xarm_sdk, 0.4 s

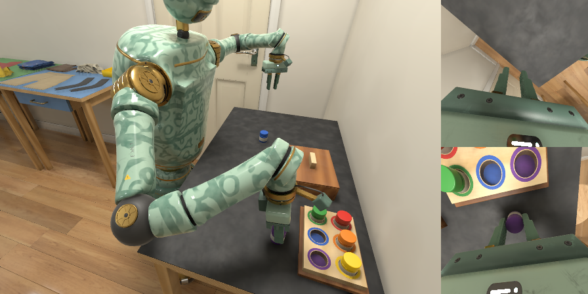R 504 -327 835, 16 0 -99, 2 -100 1, 33. L 375 396 949, -1 0 -100, -86 -51 1, 24. Base. Camera 464 -676 1298, -26 79 -56, 95 32 1
right.set_servo_cartesian([504.1, -326.5, 834.6, 179.7, -9.1, 1.3])
right.set_gripper_position(257)
left.set_servo_cartesian([375.0, 395.5, 949.0, 179.7, 0.4, -59.4])
left.set_gripper_position(188)
base.move(0.0, 0.0, 0.0)

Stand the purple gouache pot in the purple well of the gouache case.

right.set_servo_cartesian([504.2, -326.4, 842.1, 179.7, -9.1, 1.3])
right.set_gripper_position(217)
left.set_servo_cartesian([375.0, 395.6, 949.0, 179.7, 0.4, -59.4])
base.move(0.0, 0.1, 0.0)
